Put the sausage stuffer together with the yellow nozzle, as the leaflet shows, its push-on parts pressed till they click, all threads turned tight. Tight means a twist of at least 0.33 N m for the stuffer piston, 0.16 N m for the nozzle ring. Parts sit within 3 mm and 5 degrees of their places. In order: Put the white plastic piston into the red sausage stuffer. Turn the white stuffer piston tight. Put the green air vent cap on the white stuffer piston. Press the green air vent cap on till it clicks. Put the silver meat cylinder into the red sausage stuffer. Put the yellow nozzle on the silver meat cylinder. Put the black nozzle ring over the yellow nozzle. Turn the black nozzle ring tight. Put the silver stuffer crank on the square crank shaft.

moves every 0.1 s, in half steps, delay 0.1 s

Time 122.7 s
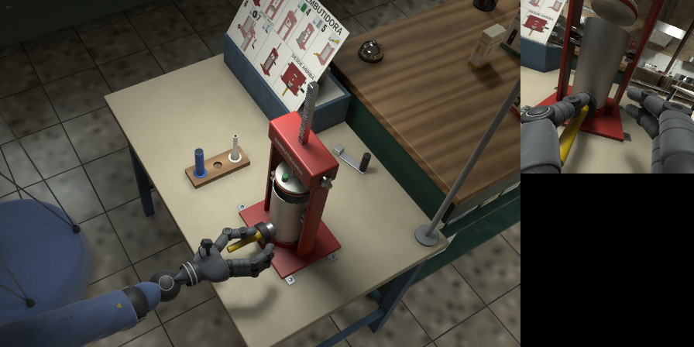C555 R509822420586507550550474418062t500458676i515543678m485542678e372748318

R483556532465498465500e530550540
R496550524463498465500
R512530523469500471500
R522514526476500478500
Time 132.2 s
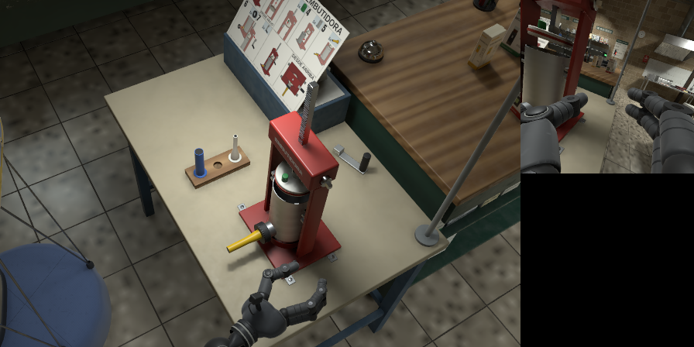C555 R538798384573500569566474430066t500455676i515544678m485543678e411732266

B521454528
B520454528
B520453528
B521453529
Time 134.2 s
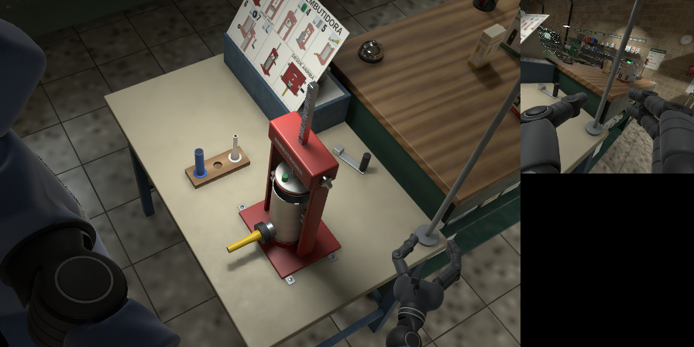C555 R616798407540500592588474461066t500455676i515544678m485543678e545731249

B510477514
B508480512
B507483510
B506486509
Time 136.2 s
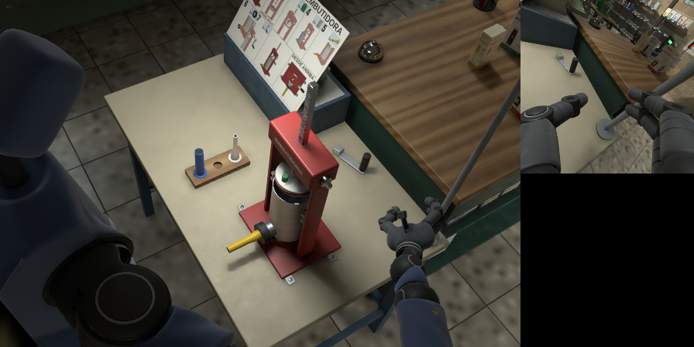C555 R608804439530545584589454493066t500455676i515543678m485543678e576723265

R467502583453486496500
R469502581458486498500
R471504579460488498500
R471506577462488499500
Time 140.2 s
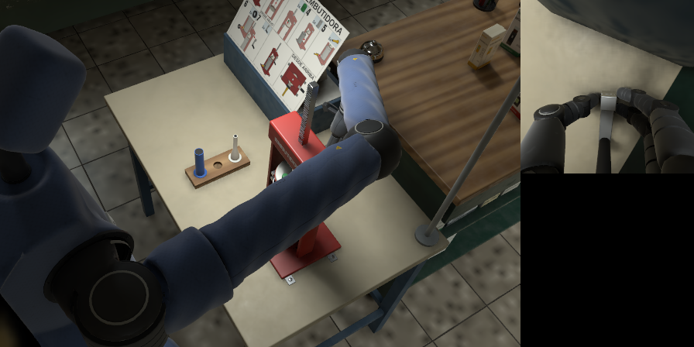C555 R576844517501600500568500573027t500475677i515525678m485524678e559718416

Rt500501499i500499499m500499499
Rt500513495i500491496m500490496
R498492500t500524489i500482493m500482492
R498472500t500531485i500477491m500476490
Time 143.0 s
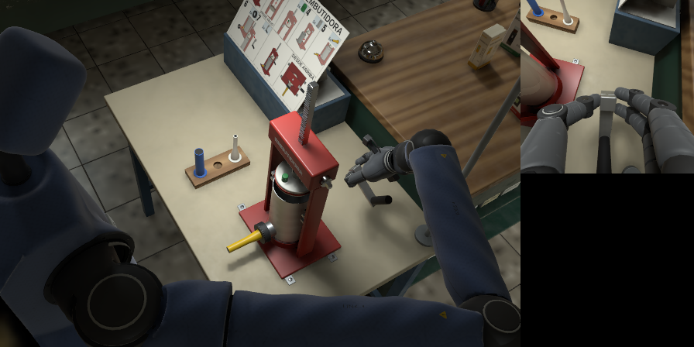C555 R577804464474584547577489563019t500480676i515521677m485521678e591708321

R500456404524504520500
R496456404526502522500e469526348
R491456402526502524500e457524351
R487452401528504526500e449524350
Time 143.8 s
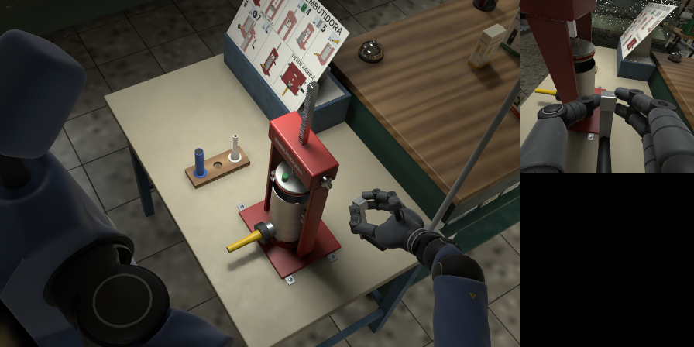C555 R570783423456546577584492553019t500480676i515521678m485521678e572717256

R445440419531500529500
R438438429531500529500
R432440440528500526500
R431444450526500524500
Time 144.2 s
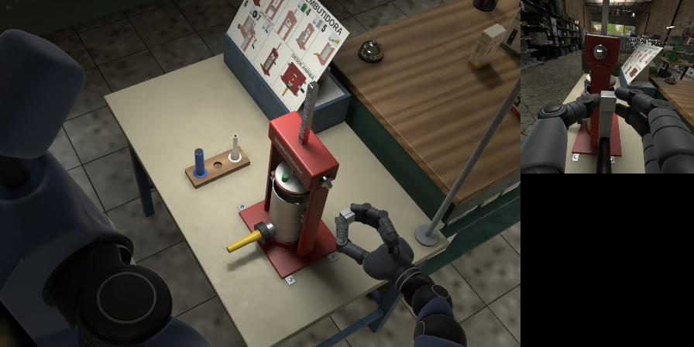C555 R557769406451519585586497551019t500480676i515521678m485521678e556717234

R443456467522500520500
R460470479515498513500
R477484490509498507500
hold
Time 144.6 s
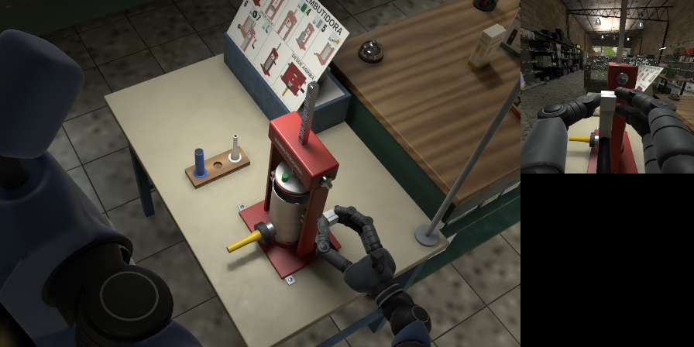C555 R546760400450502586586500550019t500480676i515521678m485521678e548715226

R496496500
hold
hold
R505488514
R515476529500502498500
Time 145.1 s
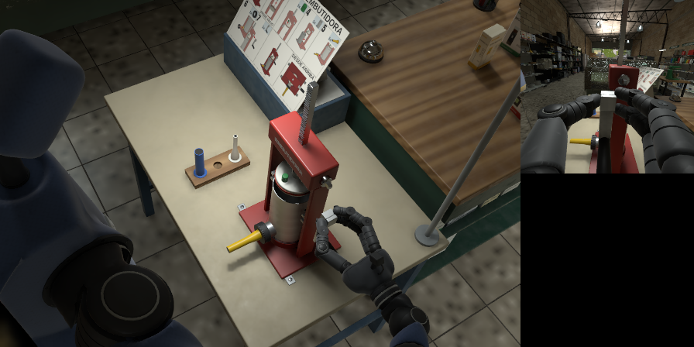C555 R546760400449500586586500551019t500480676i515521678m485521678e548715225

R519472534500504498500
R515474535
R505480534500502498500
R497486530
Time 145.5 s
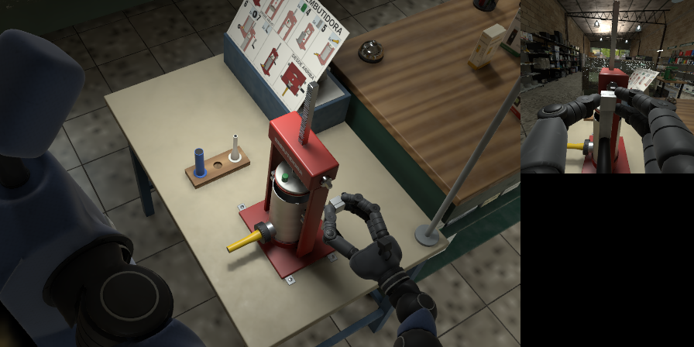C555 R551755407451501587587499549019t500480676i515521678m485521678e552716230

R494490519
hold
hold
hold
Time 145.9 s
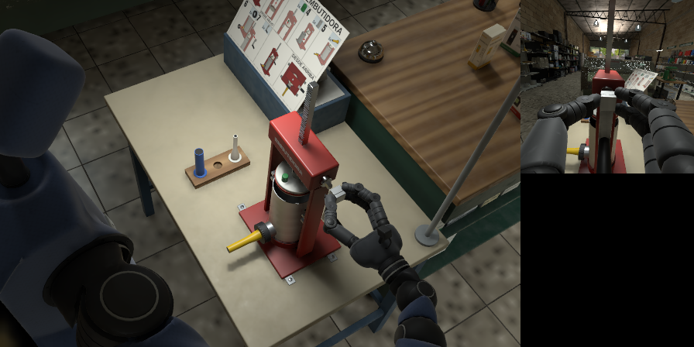C555 R551754411451501587587499549019t500480676i515521678m485521678e554717232

R496498504
R495500508500500498500
R491500513
R489498513500500498500
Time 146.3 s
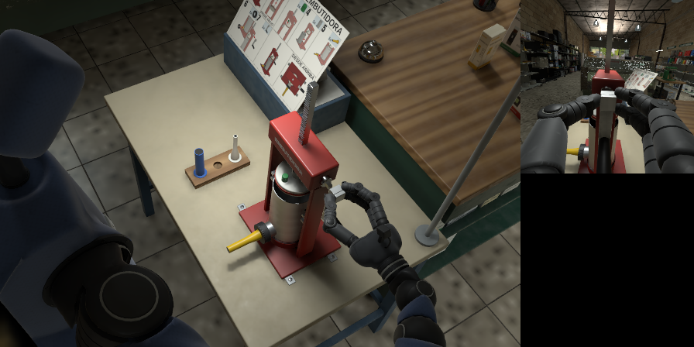C555 R551754412451501587587498549019t500480676i515521678m485521678e555717233

R487498513
R487498513
R491496511
hold
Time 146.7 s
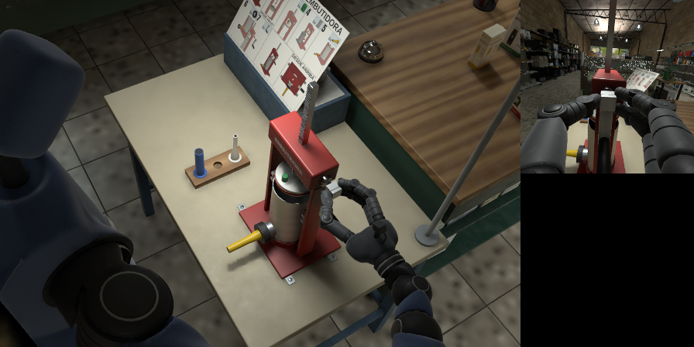C555 R549754414451502587587498549019t500480676i515521678m485521678e557718235

hold
hold
R491498511
R486498521
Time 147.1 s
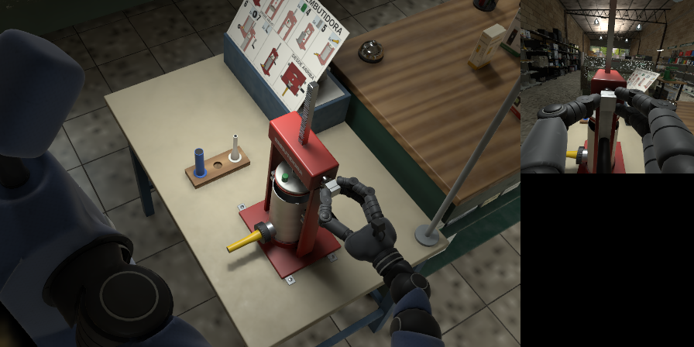C555 R548754415451502587587498549019t500480676i515521678m485521678e557718235

R482498528
R479496532e518498521
R481496530e514502519
R482496526e509504513
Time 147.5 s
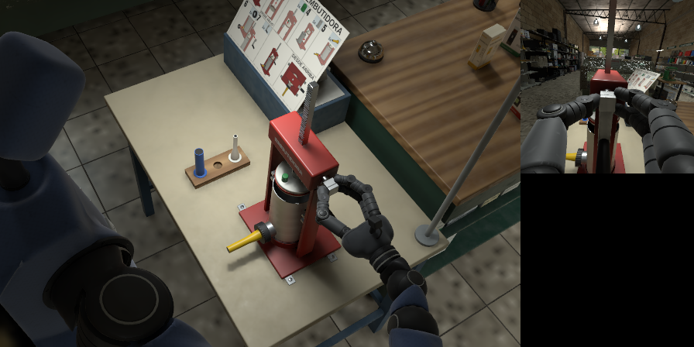C555 R547754417452502588587498548019t500479676i515520677m485520677e559719237

hold
hold
R493496507
R501496492
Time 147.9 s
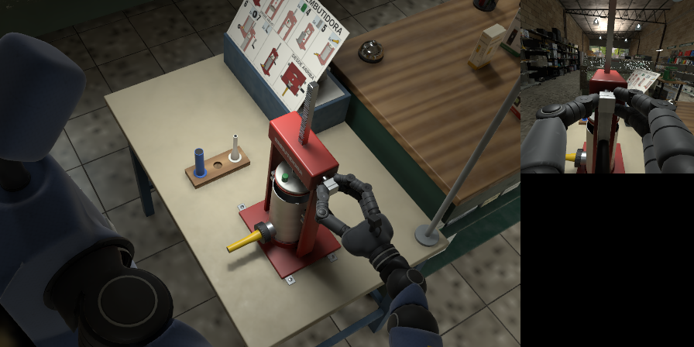C555 R547754418452502587587498548019t500478676i515519676m485519676e559718238

R501496492
hold
hold
hold
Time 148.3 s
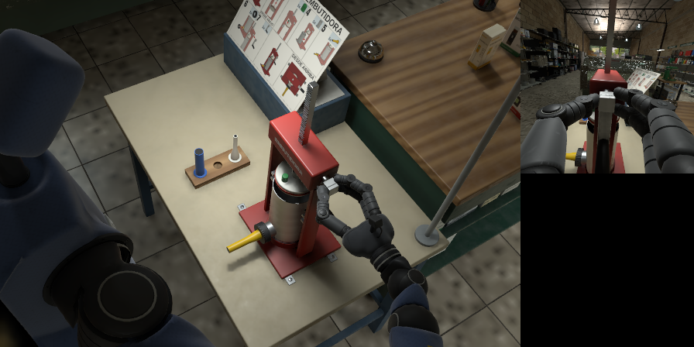C555 R547754417451502587587498549019t500478676i515519677m485519676e558718237

R498498500t500516494i500489497m500489497
R496498502t500499500i500499500m500499500
Rt500498500i500501500m500501500
Rt500498500i500502500m500503500
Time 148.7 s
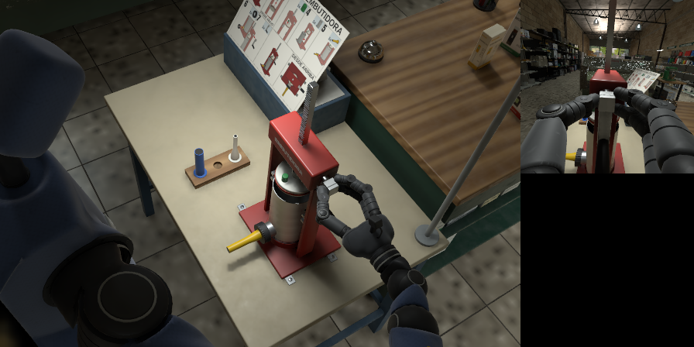C555 R548754417452502587587498548021t500477677i515520677m485520677e558718237

Rt500498500i500504500m500504500
Rt500493499i500509500m500509500
Rt500491500i500511501m500510501
R499496494
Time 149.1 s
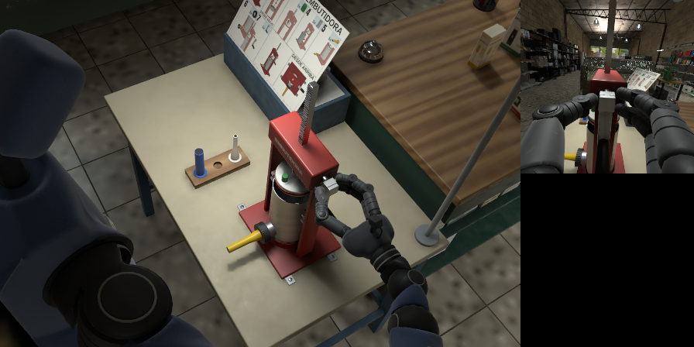C555 R547754417451502587587498549033t500471676i515526677m485526677e558718237

R511496465m500505501
R524498436
R519496420
R507496417
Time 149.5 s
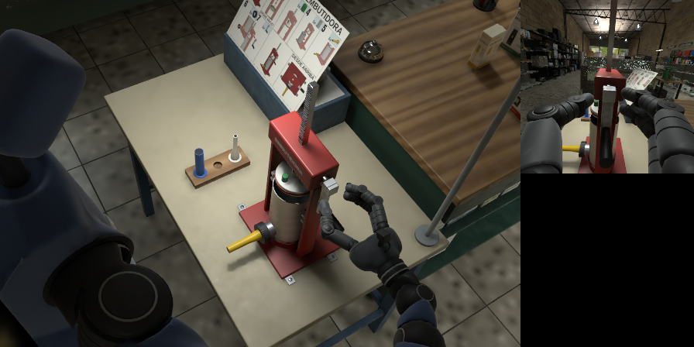C555 R551754407452502587587498548045t500466677i515533678m485533678e553716231

R493496418
R483498423
R486498453
hold
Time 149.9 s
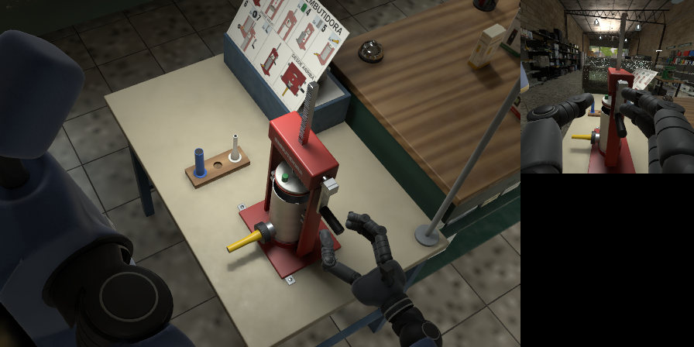C555 R549754390452502588588498548045t500466677i515533678m485533678e540711218

R496498502
hold
hold
hold
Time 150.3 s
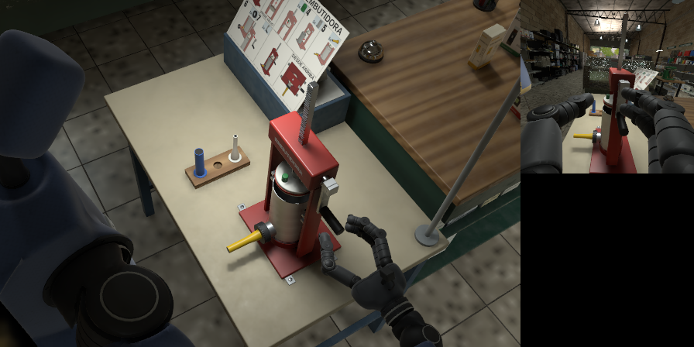C555 R549754389451502587587498549045t500466677i515533678m485533678e538711217

hold
hold
hold
hold
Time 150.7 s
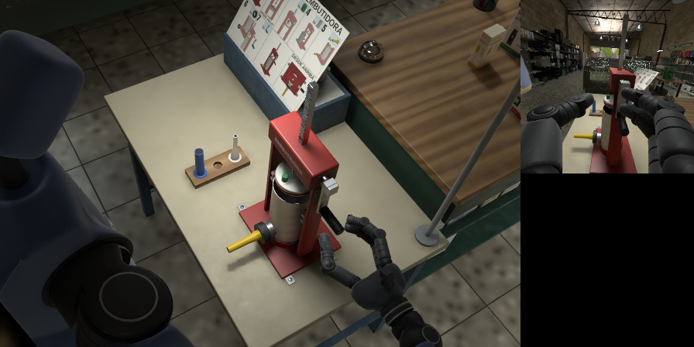C555 R549754389451502587587498549045t500466677i515533678m485533678e538711217

hold
hold
hold
hold
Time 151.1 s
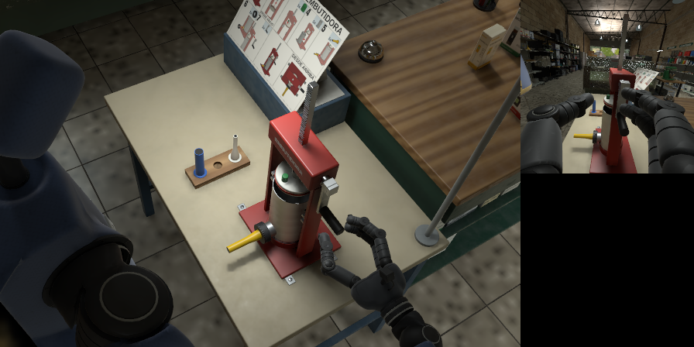C555 R549754389451502587587498549045t500466677i515533678m485533678e538711217

done
